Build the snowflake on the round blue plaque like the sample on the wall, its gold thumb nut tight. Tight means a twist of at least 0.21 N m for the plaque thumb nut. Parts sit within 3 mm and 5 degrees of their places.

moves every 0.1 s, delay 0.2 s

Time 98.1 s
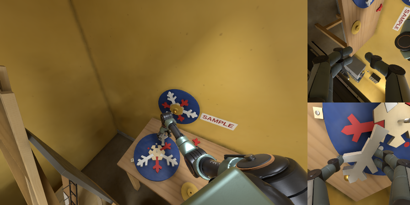C539 R524690372500600500409500459058t500462645i512537646m488538646e552625298 L482650248579552533531421553025t500521645i512480647m488480647e472613158 E474539

hold
hold
hold
hold
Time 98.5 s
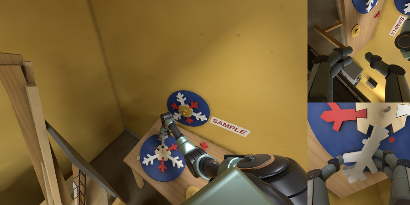C539 R524690372500600500409500459058t500462645i512537646m488538646e552625298 L482650248579552533531421553025t500521645i512480647m488480647e472613158 E474539

hold
R500499499
R500504500
R501510500
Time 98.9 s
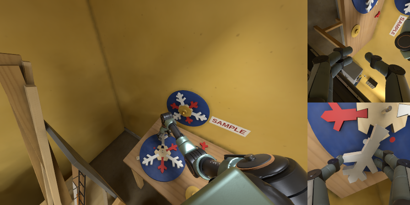C539 R523690372500600500409499459058t500462645i512537646m488538646e551625298 L482650248579553533531421553025t500521645i512480647m488480647e471613158 E474539

R500516500
R500518499
R500516499
R500512499
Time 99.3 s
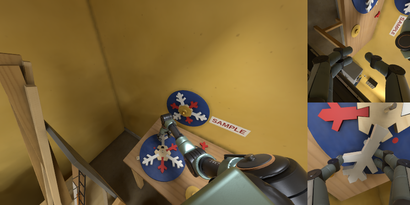C539 R524695373500600500409499459058t500462645i512537646m488538646e551625299 L482650248579553533531421553025t500521645i512480647m488480647e471613158 E474539

hold
hold
R500499499
hold
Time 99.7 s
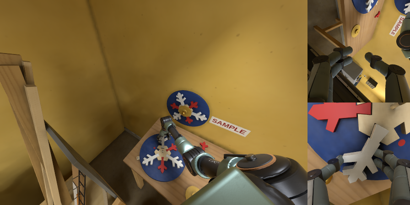C539 R524700372500600499409499459058t500462645i512537646m488538646e549625299 L482650248579553533531421553025t500521645i512480647m488480647e471613158 E474539

hold
R500499499
R499501499500501500500
R500503499
R500503499
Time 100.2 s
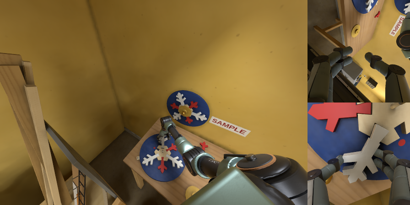C539 R523700373500600500409500459058t500462645i512537646m488538646e549625299 L482650248579553533531421553025t500521645i512480647m488480647e471613158 E474539

R501503499
R500504499
R500504498
R500504498
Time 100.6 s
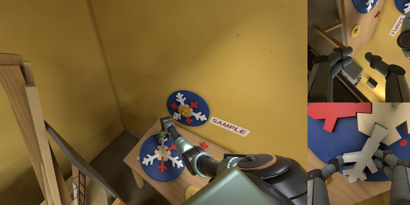C539 R523702373500600499409499459058t500462645i512537646m488538646e549624300 L482650248579553533531421553025t500521645i512480647m488480647e471613158 E474539

R500504498
R500503498
R500501498
R500499499
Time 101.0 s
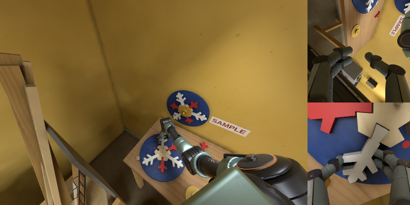C539 R523704372500600499409499459058t500462645i512537646m488538646e548624300 L482650248579553533531421553025t500521645i512480647m488480647e471613158 E474539

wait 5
Rt500511498i500491499m500491499
R500498500t500503500i500497500m500497500
Rt500499500i500501500m500501500
R500497500t500498500i500502500m500502500
R500493499t500497500i500504500m500504500
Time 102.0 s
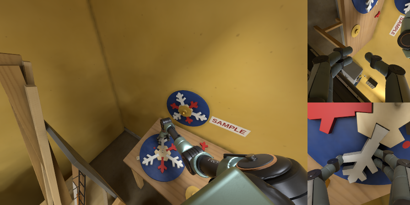C539 R523705372500600499409499459060t500461645i512537646m488538646e548624300 L482650248579553533531421553025t500521645i512480647m488480647e471613158 E474539

R502488499t500497500i500504500m500504500
R508483498500501500500
R518481497500502500500m500501500
R535486495500505500500t500499500
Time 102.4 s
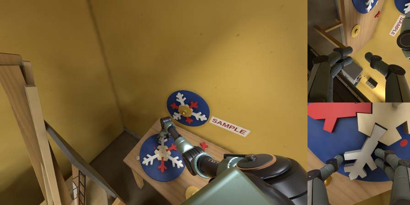C539 R524701372500600500409500459067t500458645i512541646m488542646e549624300 L482650248579553533531421553025t500521645i512480647m488480647e472613158 E474539

R551493493500507500500i500501500
R561497492500508500500
R564499491500509500500
R566499491500509500500
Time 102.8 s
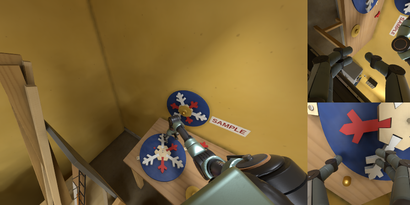C539 R541696371500600500406500467068t500457645i512542646m488543646e562626296 L482650248579552533531421553025t500521645i512480647m488480647e472613158 E474539

R567499491500509500500
R567499491500509500500
R565500491500509500500
R565499491500509500500
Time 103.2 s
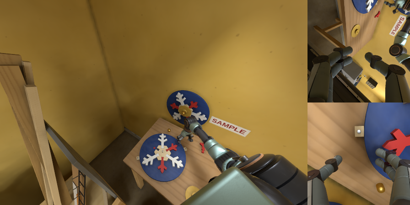C539 R569697367500600500402500480069t500457645i512542646m488543646e584621292 L482650248579553533531421553025t500521645i512480647m488480647e471613158 E474539

R565499491500509500500
R560499492500508500500
R549500494500507500500
R533500495500505499500
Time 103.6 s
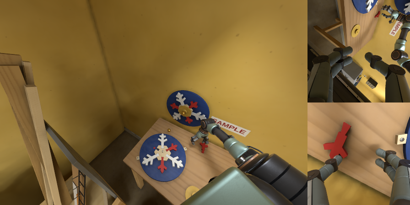C539 R594697364499600500400499492069t500457645i512542646m488543646e601611290 L481650248578553533531421553025t500521645i512480647m488480647e471613158 E474539

R517500497
R506500498500501500500
hold
hold
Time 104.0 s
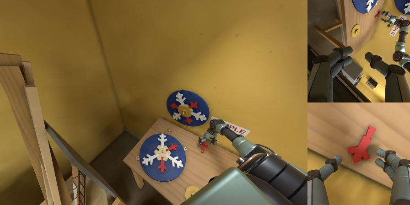C539 R609697362500600500400500499069t500457645i512542646m488543646e606606290 L481650248578553533531421553025t500521645i512480647m488480647e471613158 E474539

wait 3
R498499499
hold
hold
R499499499
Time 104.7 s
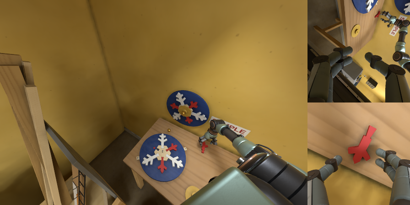C539 R609697362499600500400499499069t500457645i512542646m488543646e606606290 L481650248578553533531421553025t500521645i512480647m488480647e471613158 E474539

hold
R499500500
R499505500
R500510499
R500516499
R500519499t500504500i500497500m500496500
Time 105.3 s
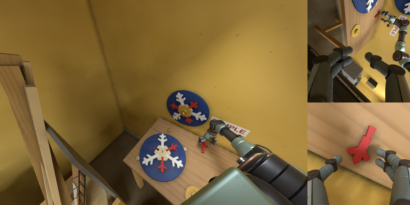C539 R609699362499600499400499499069t500457645i512542646m488543646e605607290 L481650248578553533531421553025t500521645i512480647m488480647e471613158 E474539

R499518498m500497500
R499512499t500503500i500497500m500497500
R499506499t500510500i500490500m500490500
Rt500512500i500488500m500488500
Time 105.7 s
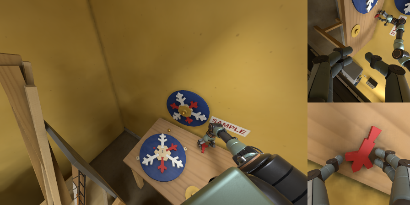C539 R609706362499600499400499499064t500459645i512541646m488541646e599611292 L481650248578553533531421553025t500521645i512480647m488480647e471613158 E474539

Ri500489500m500488500
Rt500505499i500497500m500497500
Rt500511498i500494499m500494499
R500499499t500516496i500490498m500490498
R499493499
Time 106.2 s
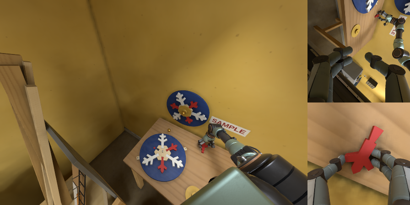C538 R609708362499600500400499499050t500465646i512532647m488533647e598612293 L482650249578553533531421553025t500521645i512480647m488480647e471613159 E474539

R497484499500499499500t500517495i500487497m500487497
R489473499500496499500t500516496
R476465499500491500500
R456465499500484501500
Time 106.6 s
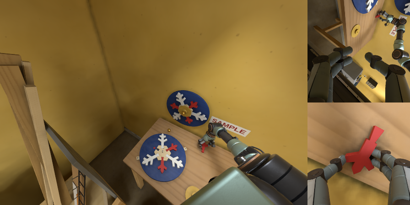C539 R608704362500600500400500498049t500467645i512532647m488533647e600610291 L481650248578553533531421553025t500521645i512480647m488480647e471613158 E474539

R441472498500478500500
R433483499500475500500
R429492500500474500500
R428497500500473501500
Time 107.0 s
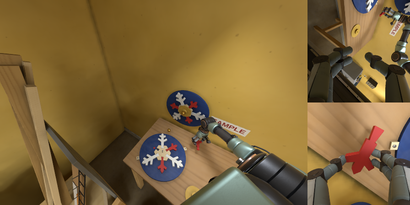C538 R589691362500600500404500473048t500467645i512532647m488533647e605609288 L481650249578553533531421553025t500521645i512480647m488480647e470613158 E474539

R428499500500473501500
R430499500500474500500
R428499499500474500500
R429499499500474500500
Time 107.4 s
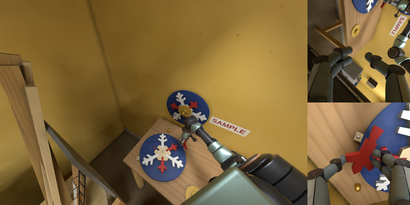C539 R559690362500600500422500438048t500467645i512532647m488533647e588621287 L482650248578553533531421553025t500521645i512480647m488480647e471613158 E474539

R428499499500473500500
R428499499500473500500
R431499498500474500500
R437501499501476500500
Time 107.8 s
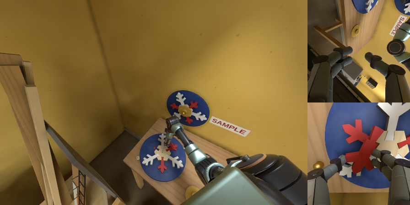C539 R528690362500600500452500412048t500467645i512532647m488533647e562629289 L482650248578553533531421553025t500521645i512480647m488480647e471613158 E474539

R443504499501478500500
R461512499500485500500
R478519499500491501500
R493520499
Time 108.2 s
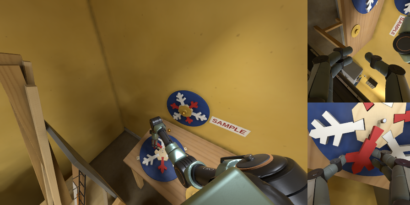C539 R502692362500600500484500401048t500467645i512532647m488533647e539628290 L482650248579553533531421553025t500521645i512480647m488480647e472613158 E474539

R499516499
R501509499
hold
hold
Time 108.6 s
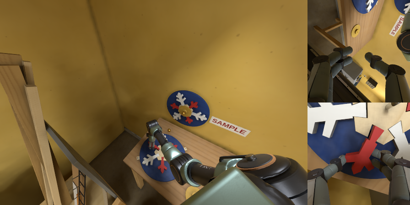C539 R499700362500600500489500401048t500467645i512532647m488533647e534626292 L482650248578553533531421553025t500521645i512480647m488480647e471613158 E474539

hold
hold
hold
R502499500
hold
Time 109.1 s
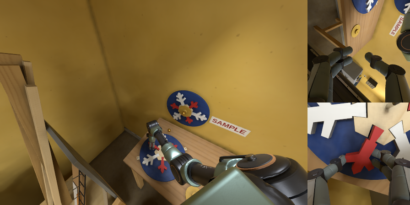C539 R499700362499600500489500401048t500467645i512532647m488533647e534626292 L482650248579552533531421553025t500521645i512480647m488480647e472613158 E474539

hold
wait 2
R500499500500499500500
R500501500
R500503500500499500500
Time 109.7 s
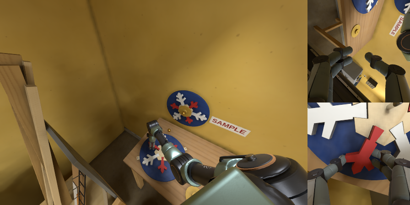C539 R499700362499600500489500401048t500467645i512532647m488533647e534626293 L482650248579553533531421553025t500521645i512480647m488480647e472613158 E474539

R501504499
R501504499
R501504499
R501505499
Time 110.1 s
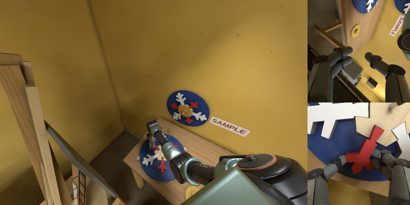C539 R499701362500600499490499401048t500467645i512532646m488533647e534625293 L482650248579553533531421553025t500521645i512480647m488480647e472613158 E474539

R502505499
R502505499
R501499499
hold
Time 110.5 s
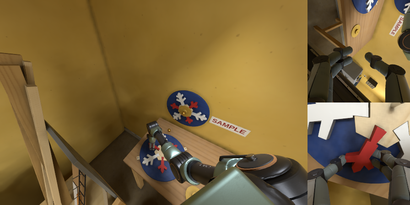C539 R499703363500600499490499401048t500467645i512532646m488533647e534625294 L482650249579552533531421553025t500521645i512480647m488480647e472613159 E474539

hold
hold
hold
hold
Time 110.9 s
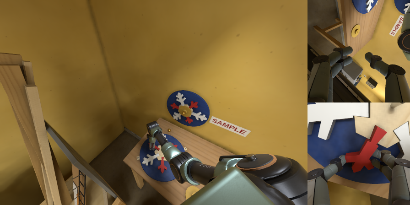C539 R499703362500600499490499401048t500467645i512532646m488533646e534625293 L482650248579552533531421553025t500521645i512480647m488480647e472613158 E474539

R501499500
R500495500
R500490501
R500487500
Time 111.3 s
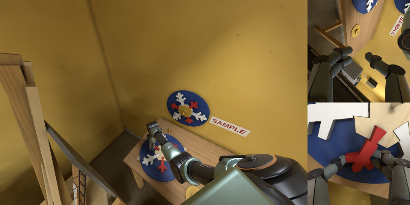C539 R499703362500600500490500401048t500467645i512532646m488533646e534625294 L482650248579552533531421553025t500521645i512480647m488480647e472613158 E474539

R500488499
R500492499
R500496499
hold
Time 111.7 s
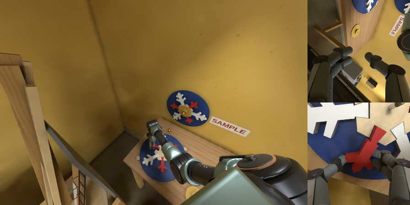C539 R499699363500600500490500401048t500467645i512532646m488533646e534626293 L482650248579553533531421553025t500521645i512480647m488480647e471613158 E474539

hold
R501501499502500507500
R502503498503500514500
R503503498502500511500
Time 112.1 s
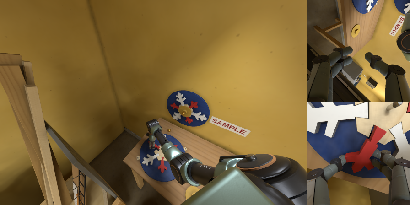C539 R499698363498600500490500400048t500467645i512532646m488533646e534626293 L482650248579552533531421553025t500521645i512480647m488480647e472613158 E474539

R501502499
hold
hold
hold
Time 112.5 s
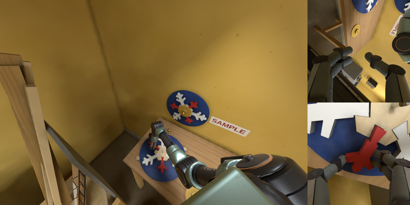C539 R499700363486599502490501401048t500467645i512532646m488533646e540628290 L481650248578553533531421553025t500521645i512480647m488480647e471613158 E474539

hold
hold
R500500499
R500502499
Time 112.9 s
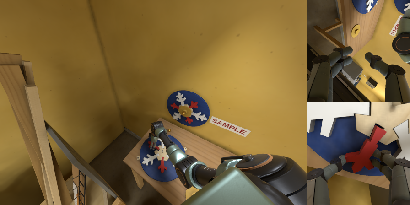C539 R499700363486599502490501401048t500467645i512532646m488533646e540628290 L482650248579552533531421553025t500521645i512480647m488480647e472613158 E474539

R500503500
R500504499
R500504499
R500504499
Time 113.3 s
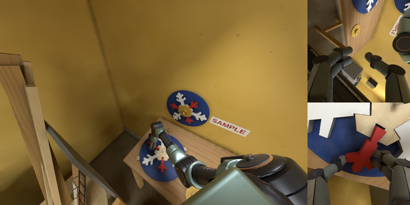C539 R499701363486599502490501401048t500467645i512532646m488533646e540628290 L482650248579553533531421553025t500521645i512480647m488480647e471613158 E474539

R501504499
R501504499
R502505499
R502504499
